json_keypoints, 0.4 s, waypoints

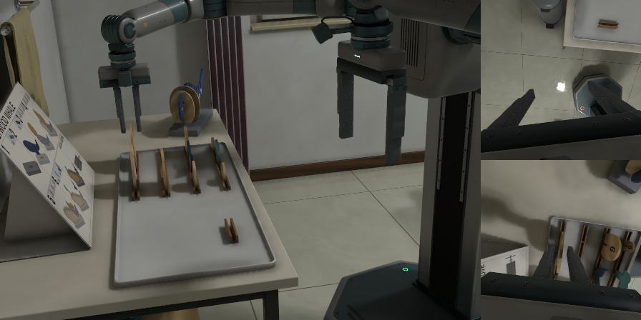R 718 -355 847, 0 0 -100, -97 24 0, 30. L 471 378 985, 0 0 -100, 0 -100 0, 128. Base. Camera 1045 1214 1353, -35 -86 -36, -92 39 -5
{"right": {"points": [717.7, -354.9, 966.8, 741.7, -360.9, 846.8, 693.4, -348.9, 846.8]}, "left": {"points": [470.7, 377.9, 1105.2, 470.5, 303.9, 985.2, 470.5, 451.9, 985.2]}, "base": [0.0, 0.0, 0.000]}

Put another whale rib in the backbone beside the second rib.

{"right": {"points": [717.7, -354.9, 966.3, 727.2, -357.3, 846.2, 707.8, -352.5, 846.3]}, "left": {"points": [471.1, 377.9, 1105.1, 470.8, 304.0, 985.1, 470.7, 452.0, 985.1]}}
